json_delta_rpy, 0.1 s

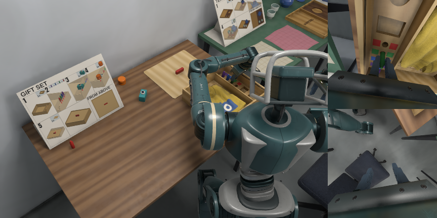R 311 -311 177, 1 0 -100, 96 27 0, 55. L 547 19 70, 22 18 -96, -65 76 -1, 15. Base. Camera -618 383 1172, 64 1 -76, 2 -100 1

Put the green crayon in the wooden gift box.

{"left": {"position": {"x": -0.7, "y": 0.3, "z": -1.3}, "grip": 0.10}}
